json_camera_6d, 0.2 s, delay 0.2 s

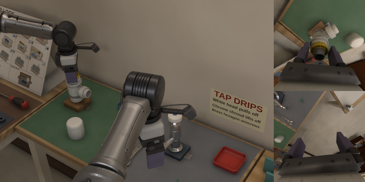R 27 135 976, 6 80 60, 29 56 -77, 94. L -242 -63 1535, 6 79 60, 8 60 -80, 58. Base. Camera 1003, -6 -80 -60
{"right": {"position": [0.027, 0.135, 0.976], "rotation": [0.956, -0.222, 0.194, 0.288, 0.563, -0.775], "gripper": 0.094}, "left": {"position": [-0.242, -0.063, 1.535], "rotation": [0.995, -0.097, 0.024, 0.077, 0.600, -0.796], "gripper": 0.058}, "base": [0.000, 0.000, 0.000]}

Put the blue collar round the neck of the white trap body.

{"right": {"position": [0.027, 0.135, 0.976], "rotation": [0.956, -0.222, 0.194, 0.288, 0.563, -0.775], "gripper": 0.094}, "left": {"position": [-0.242, -0.069, 1.530], "rotation": [0.995, -0.097, 0.024, 0.077, 0.600, -0.796], "gripper": 0.082}, "base": [0.000, 0.000, 0.000]}
